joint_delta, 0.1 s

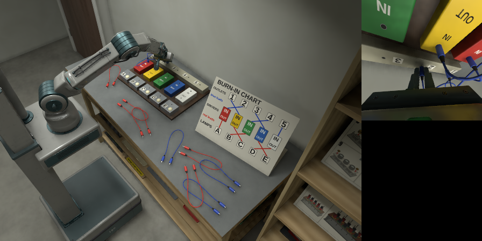R joints 24 60 39 86 -42 14 -4, 756 79 74, 50 31 -81, -53 85 0, 11. Torso joints 539. Base. Camera -138 -1042 1164, 44 49 -75, 74 -67 -1

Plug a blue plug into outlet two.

R496502496497500503501489 B500500500
